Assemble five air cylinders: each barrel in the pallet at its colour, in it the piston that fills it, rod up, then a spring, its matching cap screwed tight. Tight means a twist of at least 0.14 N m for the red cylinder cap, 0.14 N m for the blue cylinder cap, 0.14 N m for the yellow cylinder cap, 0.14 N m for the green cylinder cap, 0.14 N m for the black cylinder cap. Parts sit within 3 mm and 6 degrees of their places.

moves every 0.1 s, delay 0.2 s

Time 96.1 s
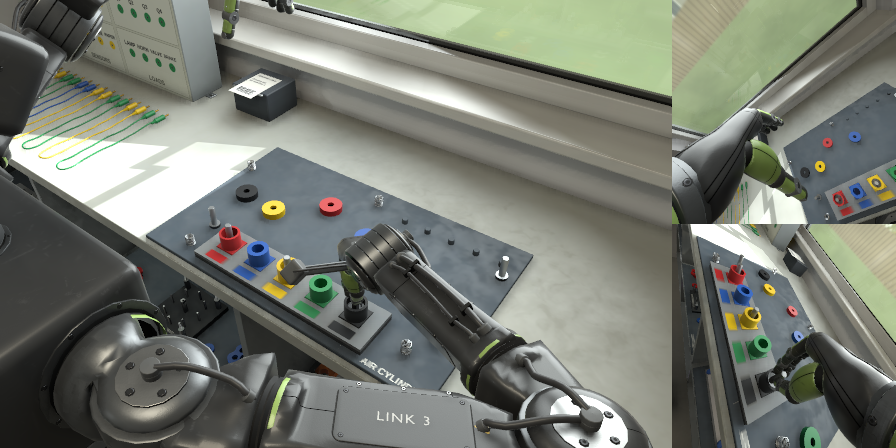C541 R508658396501599510486490599003t515536623i523553625m507555625r490543556l478541551e546602300 L475569446500600500439500421096t515512623i521394624m504394625r487393622l472396602e404570446

R499499500
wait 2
Rt501504499i500498499m499497499
R499498500t500501500i500500501m500499500
R499497500t500498500i500502500m500502500
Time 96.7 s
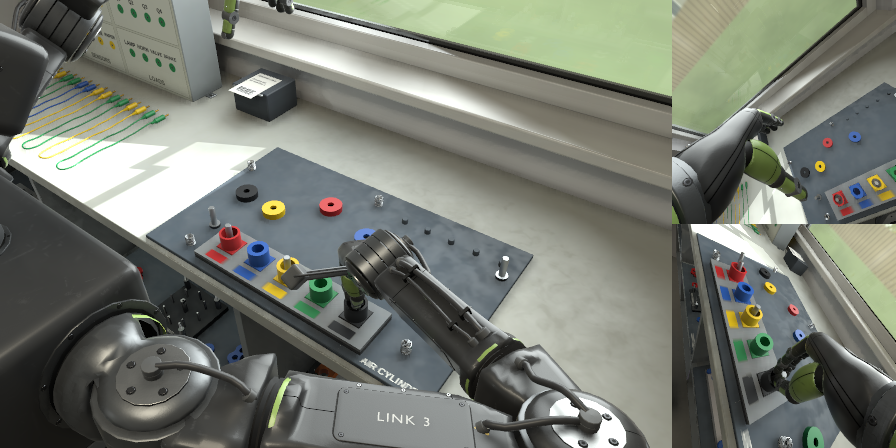C541 R508658396501599510486490599003t515536623i523553625m507555625r490543556l478541551e546603300 L475569446500600500439500421096t515512623i521394624m504394625r487393622l472396602e404570446

R499496500t500496500i500504500m501504500
R498493500t500490500i500514500m500511500r500499502l500499501
R499490500t500489501i500515500m500511500r500497503l501497503
R506486502t500495501i500510500m500507500r500498506l501498505e500491500
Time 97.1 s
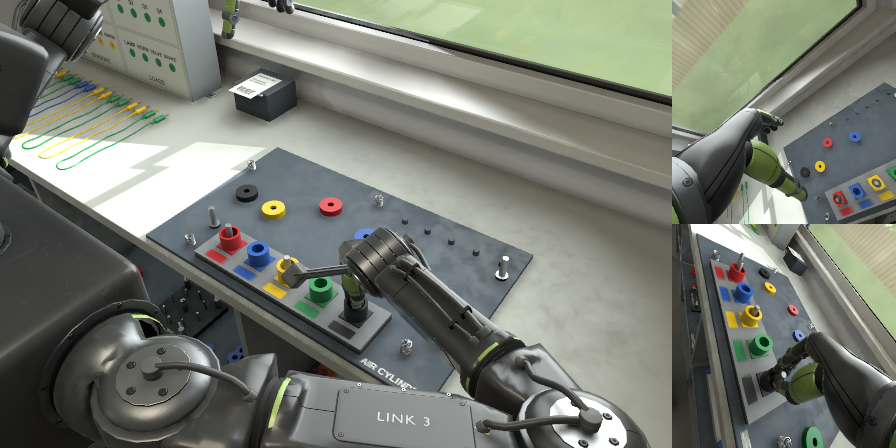C541 R508657396501599510486490599009t515533623i524555626m507558625r490543556l478541551e546602300 L475569446500600500439500421096t515512623i521394624m504394625r487393622l472396602e404570446

R516483506499501500500m500502500r500499504l500499503
R529486511r500500503l500500502
R539493514498501500500i500499500r500500502l500501503
R545497517498502500500r500500502
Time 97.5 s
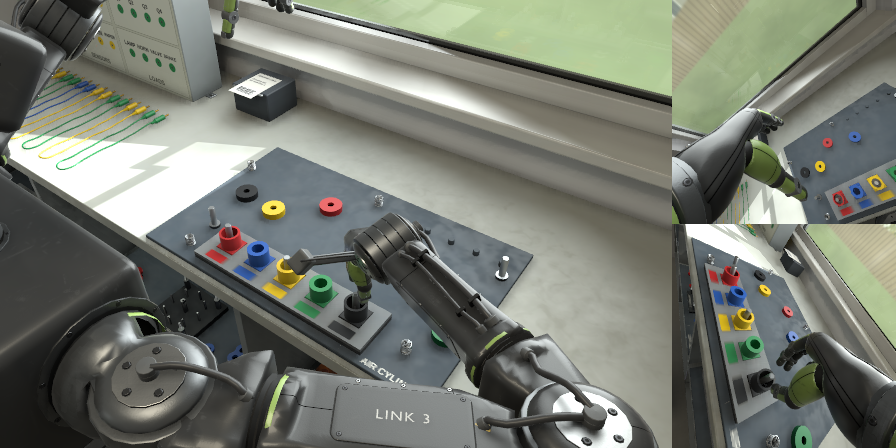C541 R513652398501600509487491599027t515526624i524568626m507567625r490540561l478539555e546598300 L475569446500600500439500421096t515512623i521394624m504394625r487393622l472396602e404570447

R547498518498502500500r500500502l500500503
R547499517498502500500r500500502
R547499517498502500500r500500502
R547499517497502500500e500499523
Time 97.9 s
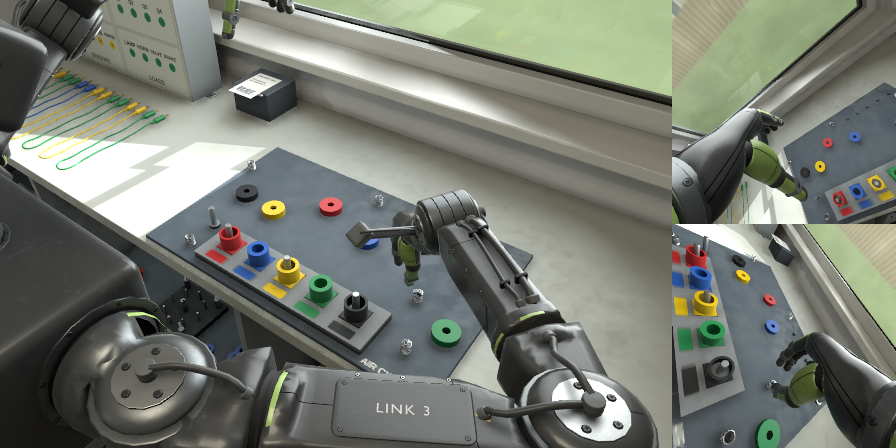C541 R534650405501600506489494599026t515526624i524567626m507567625r490540564l478539559e547598304 L475569446500600500439500421096t515512623i521394624m504394625r487393622l472396602e404570447

R547499517497503500500e500499525
R547499518498503500500r500500501e499502528
R544501517498502499500
R537504513
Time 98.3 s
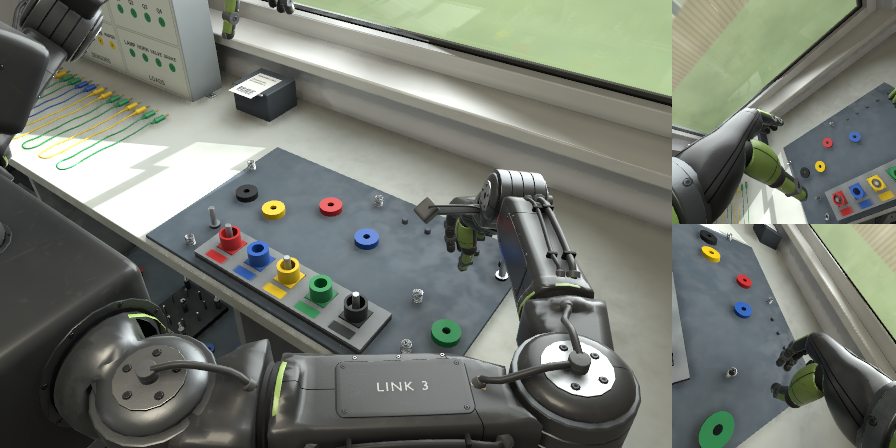C541 R555651412500600502493498600026t515526624i524567626m507567625r490540565l478539559e547599315 L475569446500600500439500421096t515512623i521394624m504394625r487393622l472396602e404570446

R528506510499501499500
R516507505
R506507502
R501505500
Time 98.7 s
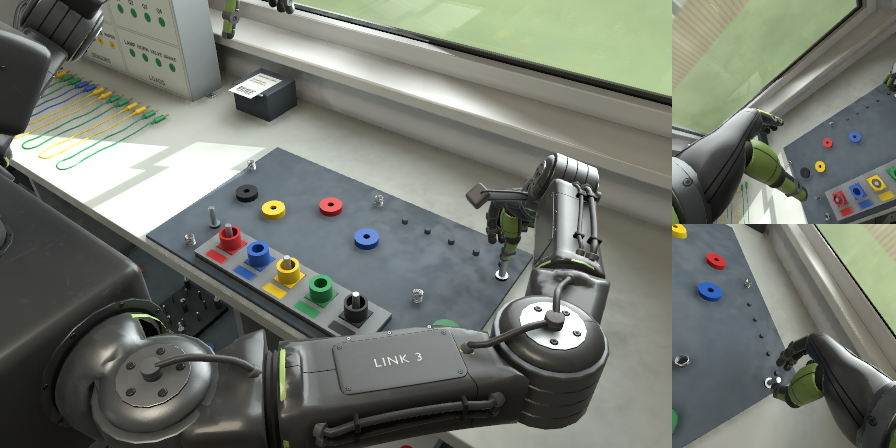C541 R570653418500600500495500600026t515526624i524567626m507567625r490540566l478539559e546601325 L475569446500600500439500421096t515512623i521394624m504394625r487393622l472396602e404570446

hold
hold
R499499500
hold
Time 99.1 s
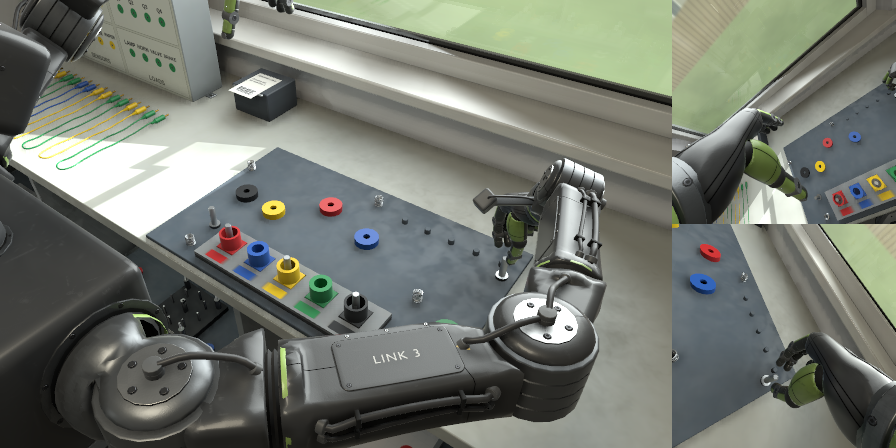C541 R571655418500600500495500600026t515526624i524567626m507567625r490540566l478539559e545602325 L475569446500600500439500421096t515512623i521394624m504394625r487393622l472396602e404570446

hold
R498503499
R499507499
R499511500
R499512500
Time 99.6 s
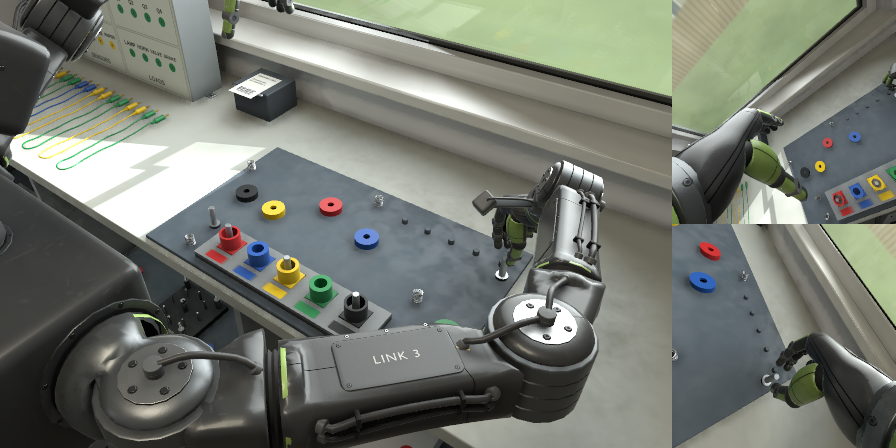C541 R572657418500600500495500600026t515526624i524567626m507567625r490540566l478539559e545603325 L475569446500600500439500421096t515512623i521394624m504394625r487393622l472396602e404570446

R499509500
R499503500
hold
hold
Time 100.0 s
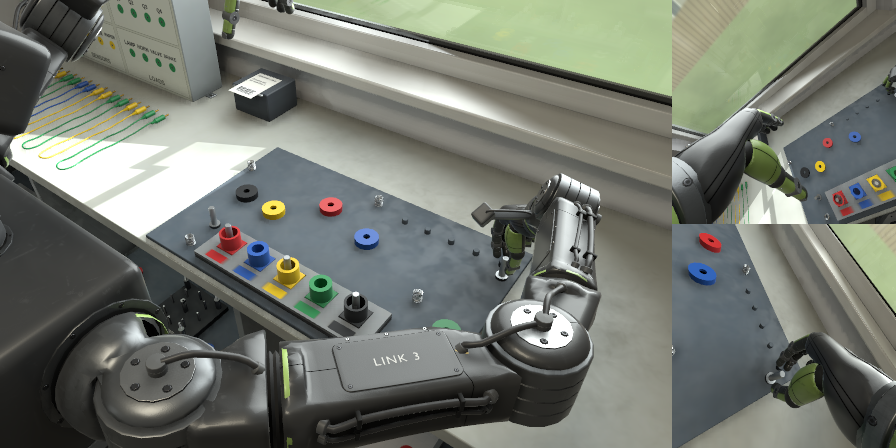C541 R572661418500600500495500600026t515526624i524567626m507567625r490540566l478539559e545605326 L475569446500600500439500421096t515512623i521394624m504394625r487393622l472396602e404570446

Rt500505500i500494500m500495500
hold
Rt500505500i500494500m500495500
Rt500504500i500493500m500495500
Rt500504500i500494500m500495500
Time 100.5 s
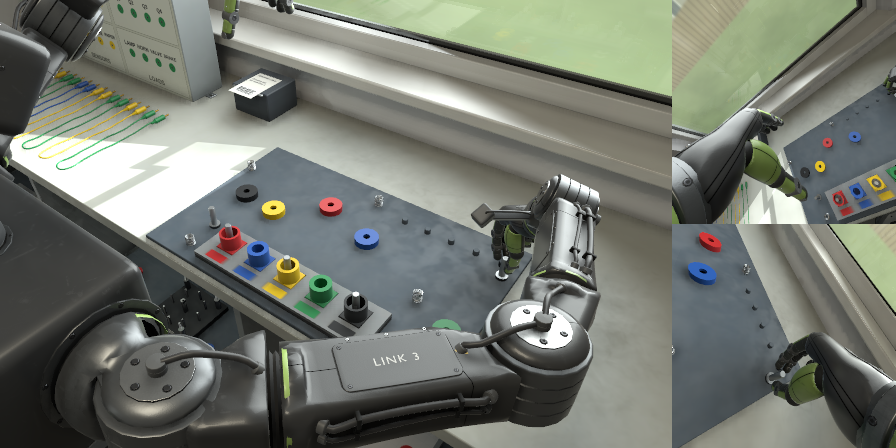C541 R572661418500600500495500600016t515531624i524561626m507562625r490540566l478539559e545605326 L475569446500600500439500421096t515512623i521394624m504394625r487393622l472396602e404570446

Rt500504500i500493499m500495500
Rt500505500i500493499m500495500
Rt500505500m500495500
Rt500501500i500499500m500499500
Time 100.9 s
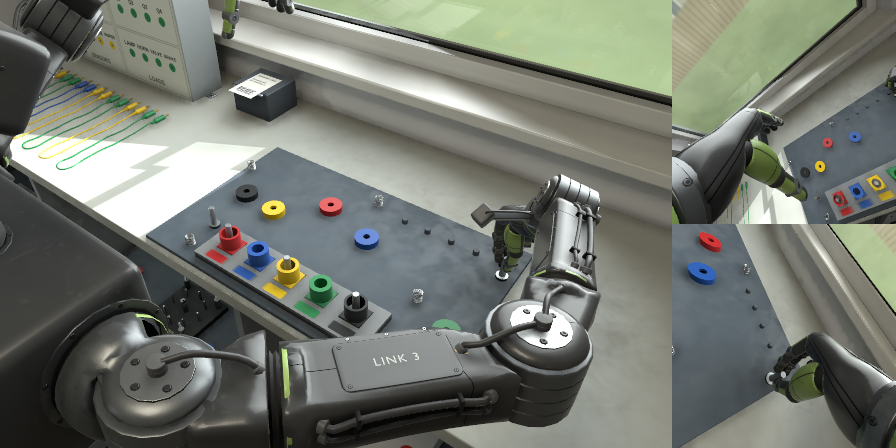C541 R572661418500600500495500600006t515535625i524554626m507557626r490540566l478539559e545605326 L475569446500600500439500421096t515512623i521394624m504394625r487393622l472396602e404570446

Rt500506498i499499499m499498498r500500499
Rt501510496i498497498m499496497r500500497l501500498
Rt501513496i498495498m499494497
Rt501511496r500500497l501501497
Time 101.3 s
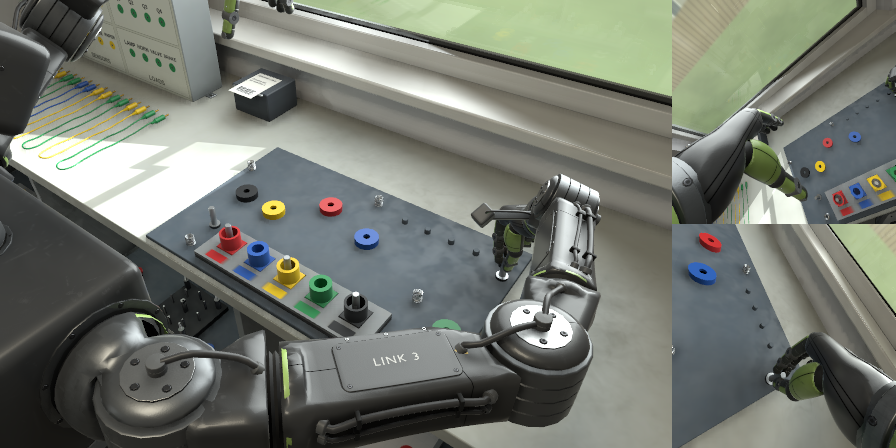C541 R572661418500600500495500600004t515536624i524553625m506556625r490540565l478539559e545605326 L475569446500600500439500421096t515512623i521394624m504394625r487393622l472396602e404570446

Ri499494498r500500497
R498494499l501500498
R497489499r500500497l500500498
R493481499
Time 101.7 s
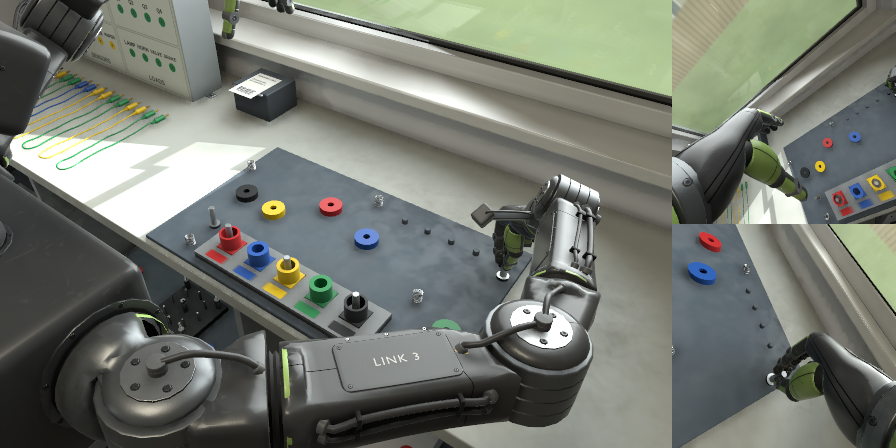C541 R572661418500600500495500600002t516537624i524552625m506556625r490540561l479540556e545605326 L475569446500600500439500421096t515512623i521394624m504394625r487393622l472396602e404570446

R486475498t500509497m500493497r500500497l500500498e502485494
R474473496
R462475494r499501498l500501498
R455480492
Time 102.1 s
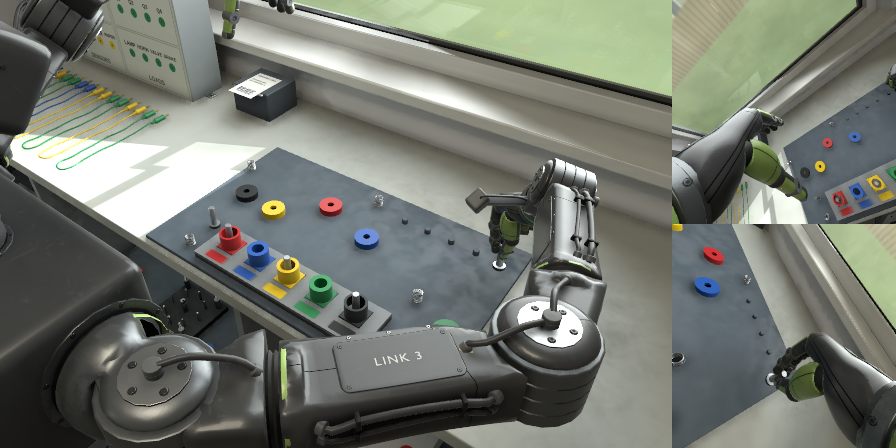C541 R566652417501600500495500600002t516537624i524552625m506556625r491540559l479540553e546600322 L475569446500600500439500421096t515512623i521394624m504394625r487393622l472396602e404570446

R451485492
R449490492r500501499l500501499
R449493492e500492492
R448495491e499490497
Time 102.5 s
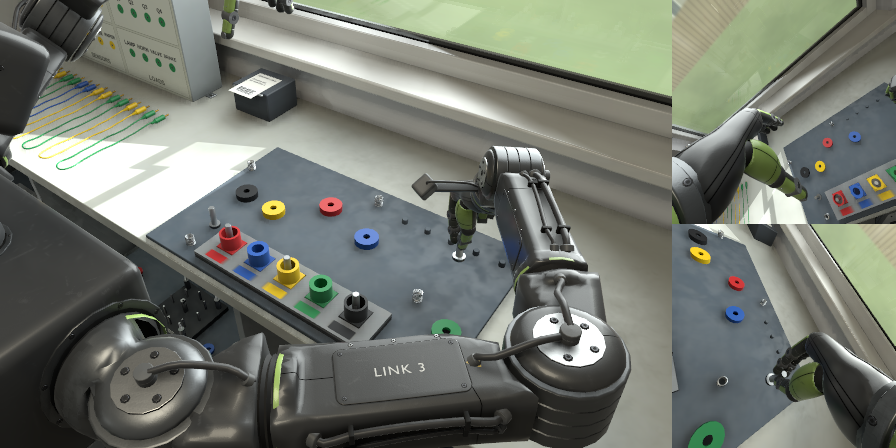C541 R545645414501600500495500600002t516537624i524552625m506556625r490541557l478541552e547595315 L475569446500600500439500421096t515512623i521394624m504394625r487393622l472396602e404570446

R449496492r500501499
R448497492500500501500
R448497492
R448499491
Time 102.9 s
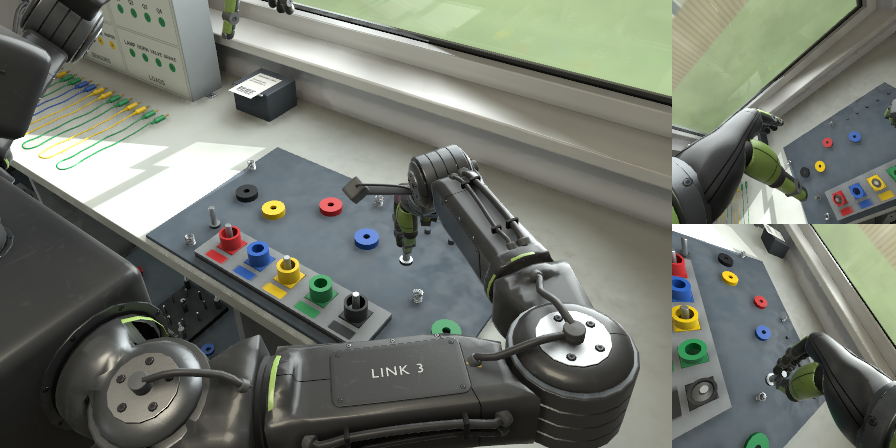C541 R523644411500600500495500600002t516537624i524552625m506556625r490542556l478542551e546592314 L475569446500600500439500421096t515512623i521394624m504394625r487393622l472396602e404570446

R449500492
R454502493
R460504493
R473507495
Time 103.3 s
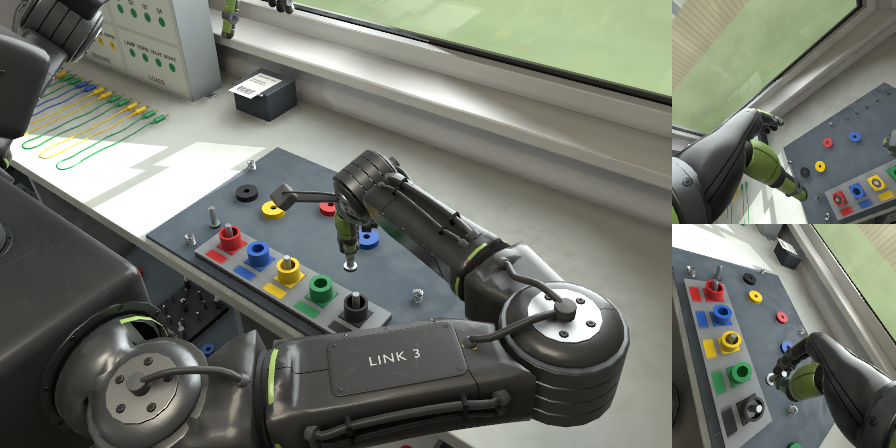C541 R501645407500600500495500600001t516537624i524552625m506556625r490542556l478542551e546591320 L475569446500600500439500421096t515512623i521394624m504394625r487393622l472396602e404570446

R485508497
R494506498
R498503499t499509497r500501500
R499502500
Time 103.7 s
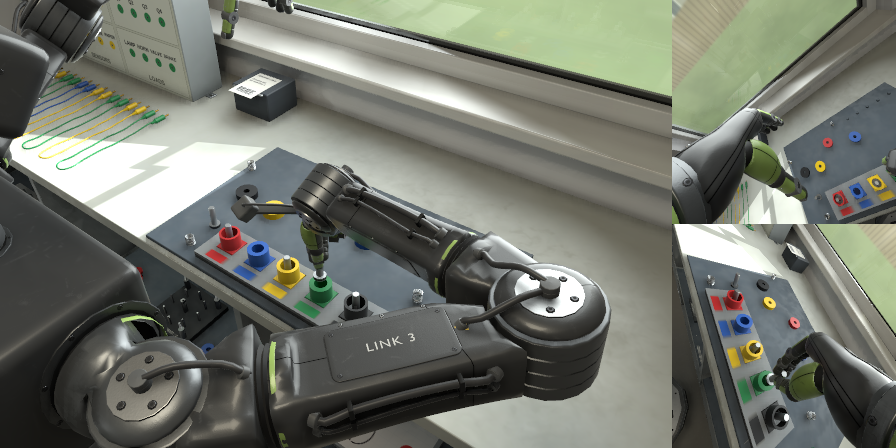C541 R494648406500600500495500600001t516537624i524552625m506556625r490542556l478542551e545592324 L475569446500600500439500421096t515512623i521394624m504394625r487393622l472396602e404570446

Re500497501
Rt499507498i499497499m500494497
Rt499505498i499498499
R499500499
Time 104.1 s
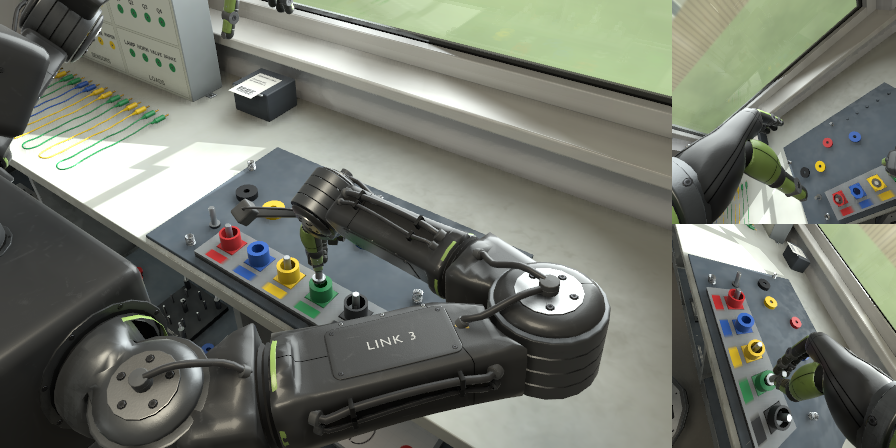C541 R494649406500600500495500600002t515537624i524551625m506556625r490543556l478542551e545591324 L475569446500600500439500421096t515512623i521394624m504394625r487393622l472396602e404570446

Rt499506498
Rm500495498
hold
hold
R499500499502500499500
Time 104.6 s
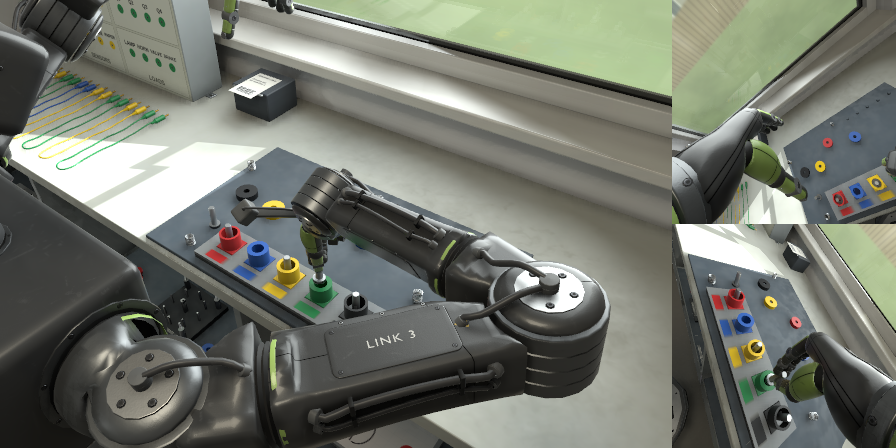C541 R494649406500600500495500600002t515536624i523551625m506556625r490543556l478542551e545592324 L475569446500600500439500421096t515512623i521394624m504394625r487393622l472396602e404570446

R499502499504500498500
R499502499504500498500
R499502498503500498500
R499502499
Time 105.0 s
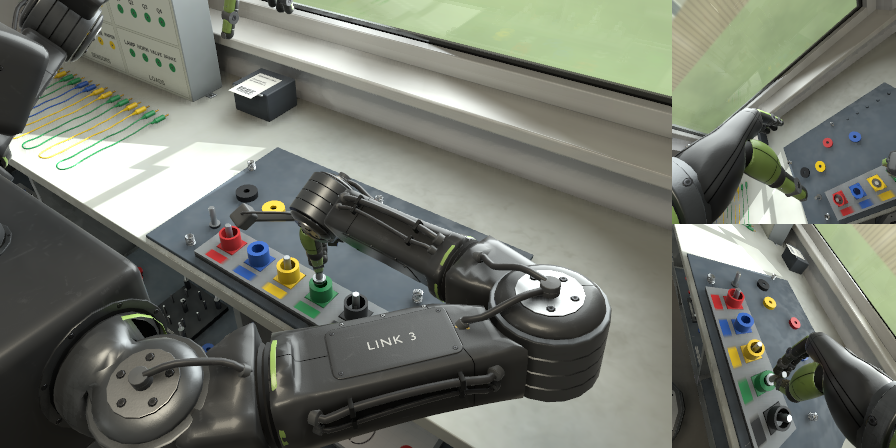C541 R494650406502600503495497600002t515536624i523551625m507556625r490543556l478542551e545593323 L475569446500600500439500421096t515512623i521394624m504394625r487393622l472396602e404570446

R499502500
R499502500
R499503499
R499502499
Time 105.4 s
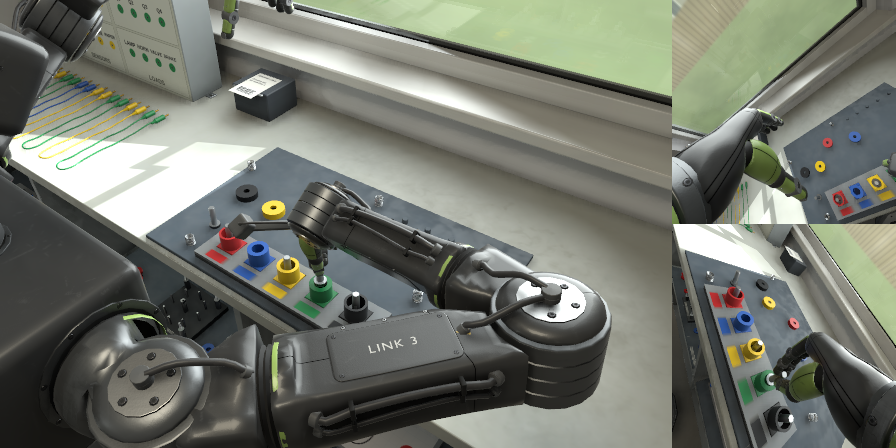C541 R494651406503600505495495600002t515536624i523551625m507556625r490543556l478542551e546594323 L475569446500600500439500421096t515512623i521394624m504394625r487393622l472396602e404570446

R499501499
hold
hold
R499499500
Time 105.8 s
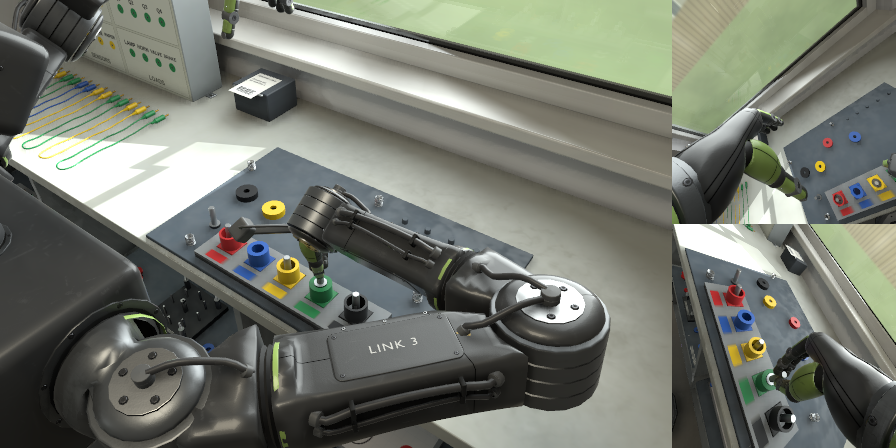C541 R494652406503600505495495600002t515536624i523551625m507556625r490543556l478542551e546595323 L475569446500600500439500421096t515512623i521394624m504394625r487393622l472396602e404570446

hold
hold
R499503499
R499508499
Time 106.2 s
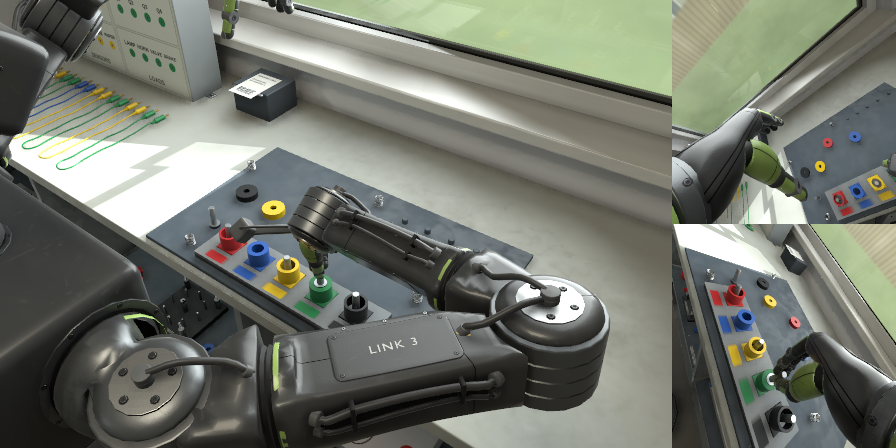C541 R494653406503600505495495600002t515536624i523551625m507556625r490543556l478542551e546595323 L475569446500600500439500421096t515512623i521394624m504394625r487393622l472396602e404570446

R499511499
R499512499i500499500m499494497
R499509500
R499505500
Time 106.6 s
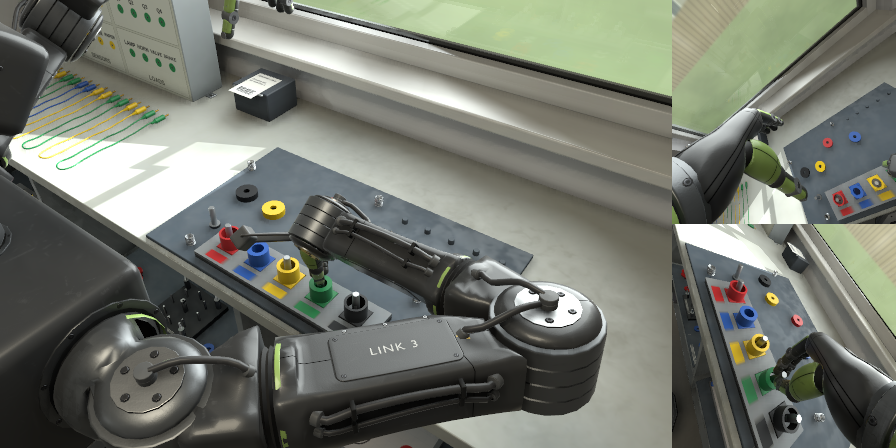C541 R494657406503600505495495600002t515536624i524551625m506556625r490543556l478542551e546598324 L475569446500600500439500421096t515512623i521394624m504394625r487393622l472396602e404570446

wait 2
Rt500508498i499498499m500494497
Li501500500r500508501l500501501
Li502500500m501500500r500538496l502520507
Lm502500500r502563471l505552498
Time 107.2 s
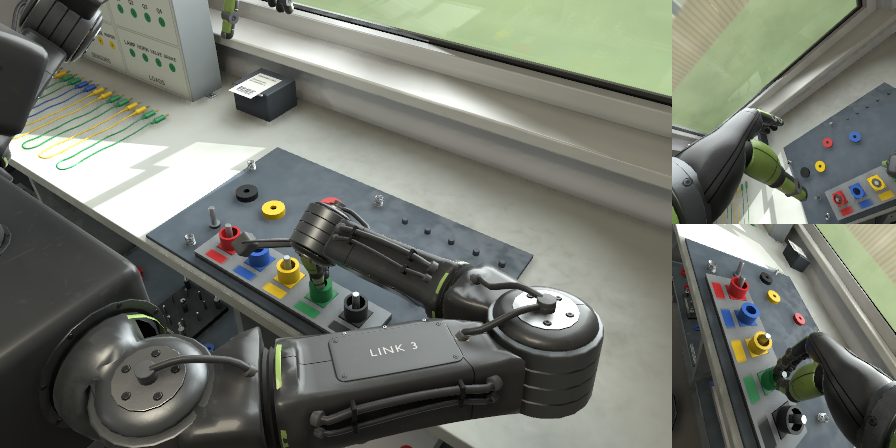C541 R494658406503600505495495600002t515537624i524551625m506556625r490543556l478542551e546599324 L475569446500600500439500421096t515512623i521394624m504394625r487393622l472396602e404570446

Li502500500r502554450l507563471
Lr502527451l505542452
Lr501505473l502514464
Ll500499482
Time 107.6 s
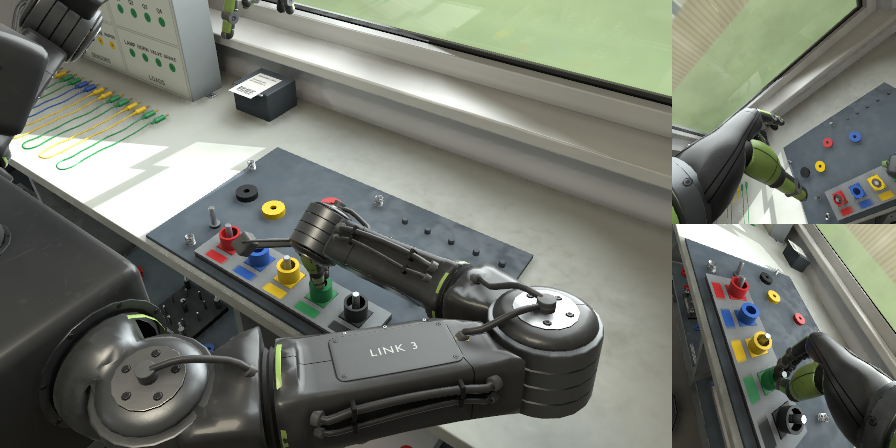C541 R494658406503600505495495600002t515537624i524551625m506556625r490543556l478542551e546599324 L475569446500600500439500421096t515512623i523395624m506394625r489455595l477448600e404570446

Lr501500498l500499496
R499499499t500504499i500499500m500497499 L496499500t500489501i500515501m500512500r500500498l501499496
Rt500501500i500499500m500499500 L492499501500501500500t500488501e492498502
R499498499t500498500i500502500m500502500 L484501504500502500500t500487501i500513500m500512500e480498505
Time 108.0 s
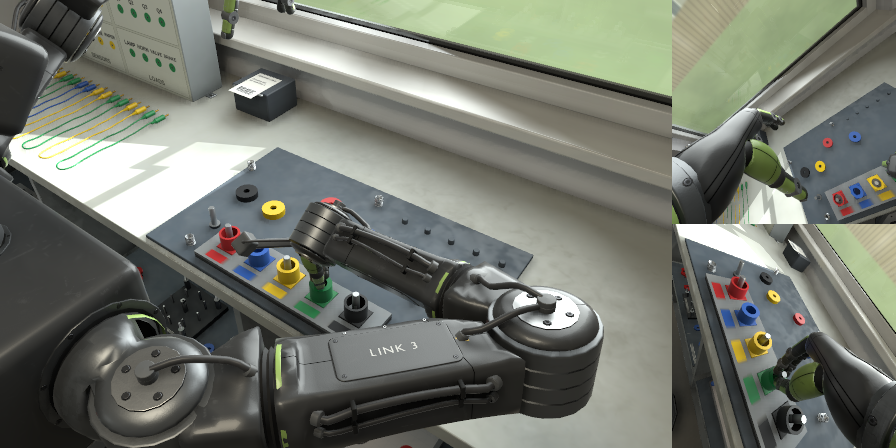C541 R494658406503600505495495600002t515537624i524551625m506556625r490543556l478542551e546599324 L475569446500600500439500421096t515512623i524395625m506394625r490460567l478461561e404570446

Rt500496500i500504500m500504500 L474502506500504500500t500488500i500510500m500512500e467498508
R498495500t500489499i501514500m500511499r500499502l500499501 L465509509500506500500t500487500i500505500m500512500e454500509
R498491500t500490500i501517500m500512500r500498504l500498504 L459517510500508500500t500495500i500505500m500506500e443506509
R500484499500501499500t500494500i500511500m500507500r500499503l500499503 L460528510499509500500t500496500i500504500m500505500e443516508
